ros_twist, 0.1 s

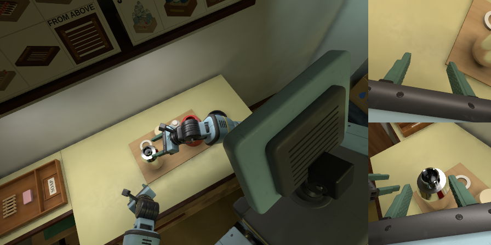R 581 223 1011, 44 70 -56, 84 -54 0, 66. L 507 402 889, 63 8 -78, 12 -99 -1, 66. Base. Camera 177 263 1853, 43 -23 -87, -62 -78 -10

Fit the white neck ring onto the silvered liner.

right_twist: {linear: {x: 0.038, y: 0.062, z: -0.045}, angular: {x: 0.00, y: 0.00, z: 0.00}}
right_gripper: {position: 0.066}
left_twist: {linear: {x: 0.000, y: 0.000, z: 0.000}, angular: {x: 0.00, y: 0.00, z: 0.00}}
left_gripper: {position: 0.066}
cmd_vel: {linear: {x: 0.000, y: 0.000}, angular: {z: 0.00}}
